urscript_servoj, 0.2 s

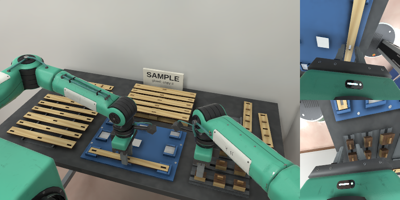R joints 109 70 -114 118 -87 82 -50, 489 -369 61, -1 0 -100, 99 12 -1, 39. L joints 90 4 -97 99 89 -83 12, 459 -114 29, 0 0 -100, -99 -11 0, 34. Torso joints 548. Base. Camera -54 -440 731, 73 33 -60, 40 -91 -1
servoj([1.9049, 1.2150, -1.9969, 2.0533, -1.5136, 1.4242, -0.8795]) # right
rq_move(166) # right
servoj([1.5782, 0.0649, -1.6926, 1.7292, 1.5586, -1.4437, 0.2043]) # left
rq_move(177) # left
set_torso([0.548])
set_base([0.000, 0.000, 0.0000])

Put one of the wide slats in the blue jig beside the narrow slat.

servoj([1.9050, 1.2142, -1.9968, 2.0536, -1.5136, 1.4243, -0.8783]) # right
servoj([1.6060, 0.0968, -1.6616, 1.7458, 1.5845, -1.4675, 0.1866]) # left
rq_move(151) # left
set_base([0.000, 0.000, -0.0004])
